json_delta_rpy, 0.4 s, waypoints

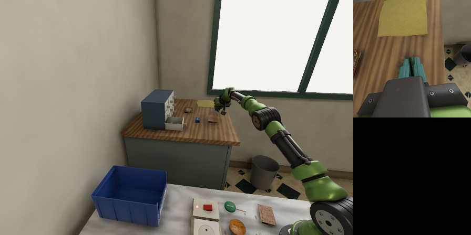R 661 -352 34, 61 -38 -69, -55 -84 -3, 12. Camera 54 445 405, 73 -54 -42, -59 -81 0

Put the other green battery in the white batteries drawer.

{"arm": {"position": {"x": -13.4, "y": 114.8, "z": 56.0}, "rotation": {"roll": -1.8, "pitch": 4.7, "yaw": 22.7}, "grip": 0.00}}
